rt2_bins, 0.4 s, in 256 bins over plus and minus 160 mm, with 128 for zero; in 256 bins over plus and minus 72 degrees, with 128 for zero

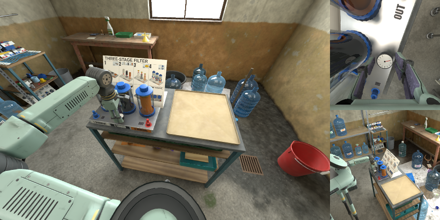R 706 182 77, 10 -3 -99, -99 6 -10, 52. Camera 237 -10 556, 70 -9 -70, -12 -99 0

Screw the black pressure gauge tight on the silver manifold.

0 128 128 128 124 131 173 174
